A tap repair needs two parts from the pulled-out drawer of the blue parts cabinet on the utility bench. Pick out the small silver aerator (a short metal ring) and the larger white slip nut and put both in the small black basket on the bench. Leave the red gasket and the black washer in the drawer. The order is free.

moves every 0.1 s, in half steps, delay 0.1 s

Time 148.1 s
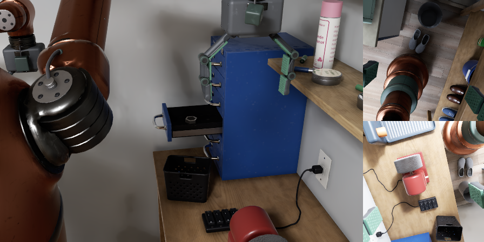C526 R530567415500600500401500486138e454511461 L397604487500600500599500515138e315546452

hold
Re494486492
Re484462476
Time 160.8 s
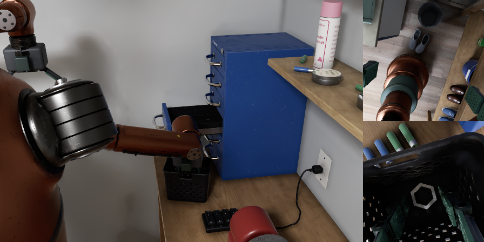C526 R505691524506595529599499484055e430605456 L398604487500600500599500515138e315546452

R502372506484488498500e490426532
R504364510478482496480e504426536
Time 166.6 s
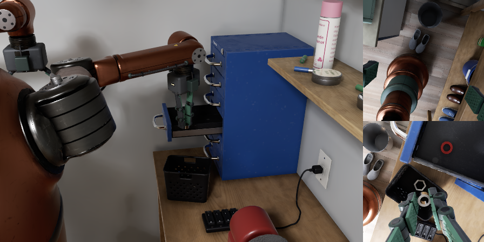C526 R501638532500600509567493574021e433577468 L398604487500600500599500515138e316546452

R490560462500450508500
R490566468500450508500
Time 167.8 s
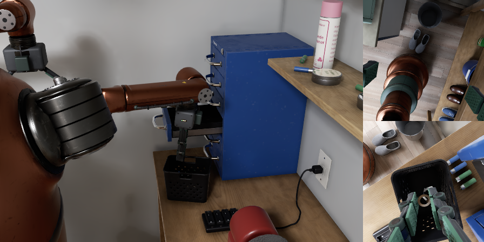C526 R497663524487599505515497599021e436590465 L397604487500600500599500515138e315546452

R496524500
R490552502
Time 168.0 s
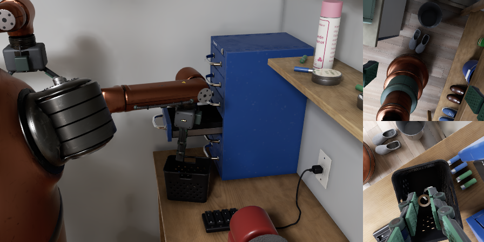C526 R497663524487599505515497599021e436590465 L397604487500600500599500515138e315546452

R482588502
R478610504
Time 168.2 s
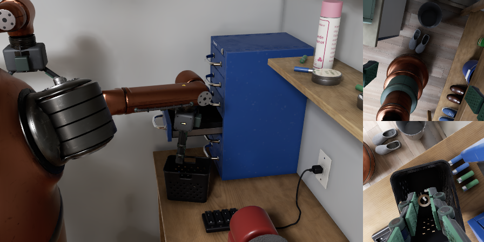C526 R496669525487599504515498599021e437593464 L398604487500600500599500515138e315546452

R476622504
R480620506
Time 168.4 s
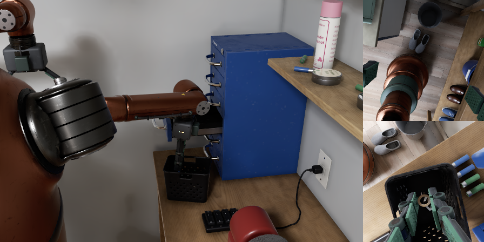C526 R494679525487599504515498599021e438597463 L398604487500600500599500515138e315546452

R486606506502500498500
R492590504
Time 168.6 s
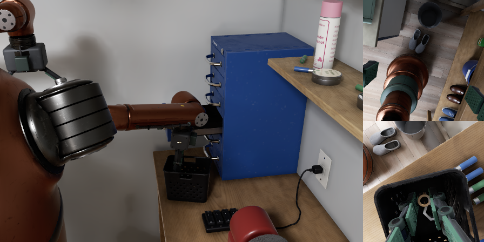C526 R493686526487599504515498599021e439599462 L398604487500600500599500515138e315546452

R498568504
R500550502
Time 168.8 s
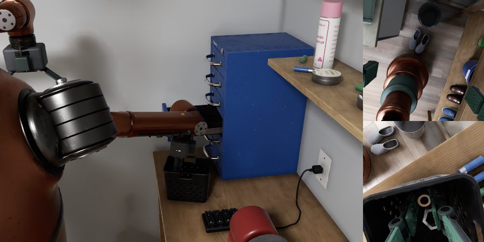C526 R493693526488599504515498599021e441603461 L398604487500600500599500515138e315546452

R502530502
R500516500502500500510
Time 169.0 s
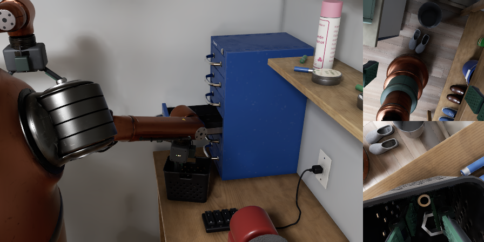C526 R493697526488599504515497599021e443605460 L398604487500600500599500515138e315546452

R500506500500500500509
hold
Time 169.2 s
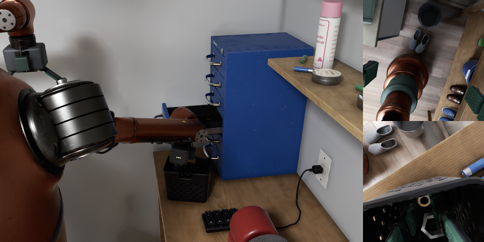C526 R493698526488599505515497599022e443606460 L398604487500600500599500515138e315546452

R500500500500500500500
hold
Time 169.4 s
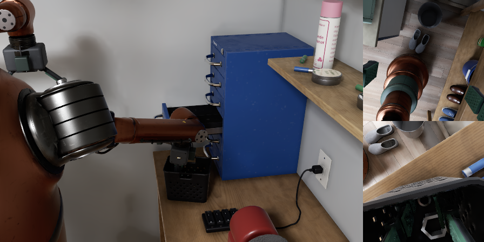C526 R493698526488599504515497599030e443606459 L398604487500600500599500515138e315546452

hold
R500498498
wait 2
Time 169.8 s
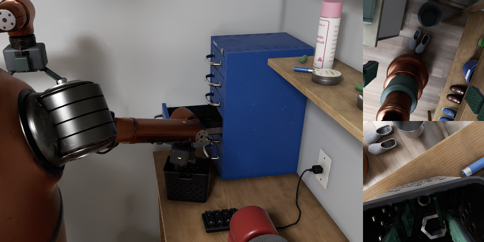C526 R493698526488599505515497599030e444606459 L398604487500600500599500515138e315546452

hold
hold
R504476498e492484506
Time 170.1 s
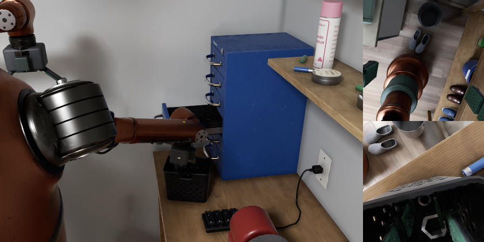C526 R493698526488599505515497599030e443606459 L398604487500600500599500515138e315546452

R508452496
R514418494
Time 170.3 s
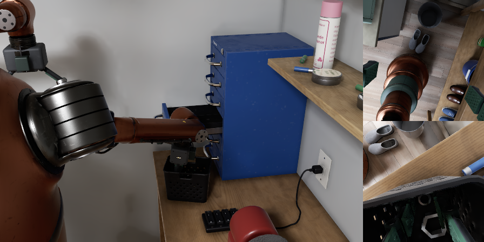C526 R493697526488599505515497599030e443606460 L398604487500600500599500515138e315546452

R516394490
R518378486
